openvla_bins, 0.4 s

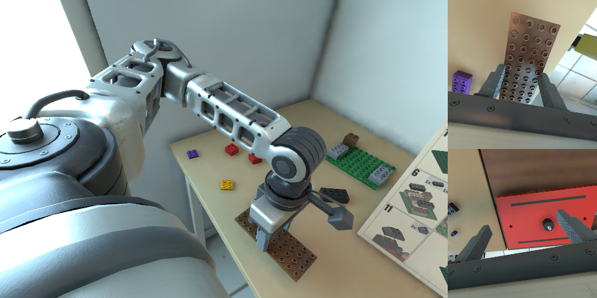R 584 424 -59, 0 76 65, 58 53 -62, 110. L 98 166 431, 0 76 65, -77 42 -49, 57. Base. Head 54 40. Camera 469, 0 -76 -65

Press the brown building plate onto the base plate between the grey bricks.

128 128 128 128 128 128 255 96 72 164 127 80 88 108 128 128 128 128 128
